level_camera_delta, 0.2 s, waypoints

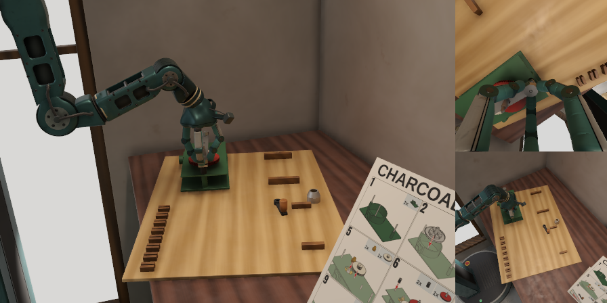R -90 461 1138, 1 100 0, -89 1 -45, 22, tips 0 -21 152, 17 10 152, -16 9 153. Base. Camera 562, -2 37 93, 100 5 0

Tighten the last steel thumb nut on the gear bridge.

R500499499500500500501t500499499i500501500m499500499 B500500500
